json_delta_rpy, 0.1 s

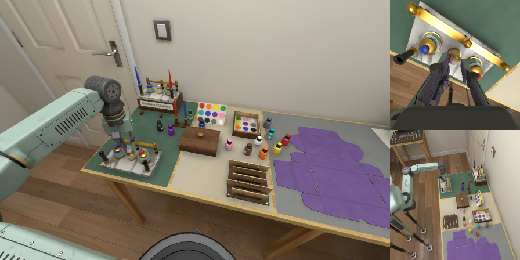R 669 204 87, 0 0 -100, 18 -98 0, 22. Base. Camera 238 -9 547, 73 -8 -68, -11 -99 0

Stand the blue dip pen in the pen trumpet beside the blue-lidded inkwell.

{"arm": {"position": {"x": 10.8, "y": -12.6, "z": 13.6}, "rotation": {"roll": 0.0, "pitch": 0.0, "yaw": 1.3}, "grip": 0.23}}
